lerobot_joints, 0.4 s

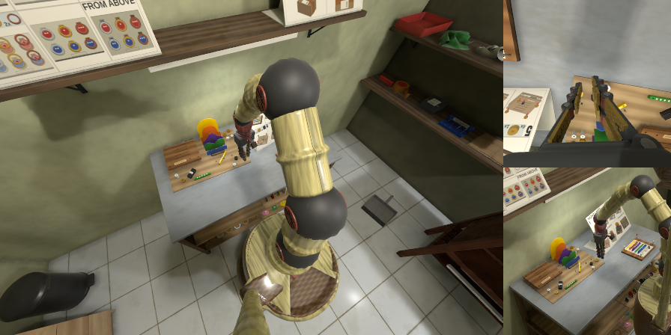R joints 9 9 32 99 -1 39 -18, 540 -85 113, 0 -1 -100, -16 99 -1, 21. Torso joints 191. Base. Camera 38 157 868, 46 -26 -85, -49 -87 0
{"j1.pos": 9.3, "j2.pos": 9.1, "j3.pos": 32.1, "j4.pos": 98.9, "j5.pos": -0.8, "j6.pos": 39.4, "j7.pos": -17.8, "grip.pos": 16, "t1.pos": 190.7, "forward.pos": 0.0, "left.pos": 0.0, "turn_left.pos": 0.0}

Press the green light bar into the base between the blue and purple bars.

{"j1.pos": -1.0, "j2.pos": 10.6, "j3.pos": 31.6, "j4.pos": 97.1, "j5.pos": 0.2, "j6.pos": 40.4, "j7.pos": -46.9, "grip.pos": 16, "t1.pos": 190.7, "forward.pos": 0.0, "left.pos": 0.0, "turn_left.pos": 0.0}
